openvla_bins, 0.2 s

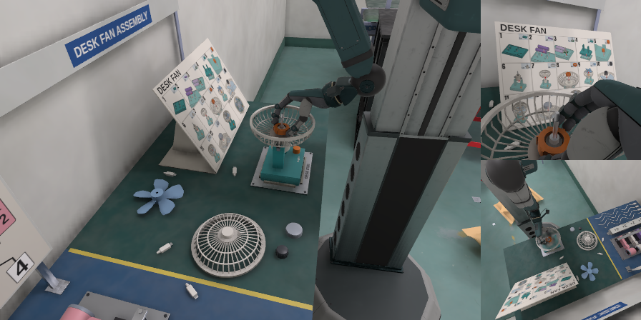R 116 -94 827, -52 79 33, -56 -61 57, 44, tips 14 17 125, 22 74 125, 4 79 126. Base. Camera 608, -4 -78 -63

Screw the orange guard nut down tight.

128 128 128 128 128 128 132 128 129 128 127 128 128 128 127 128 128 128 128
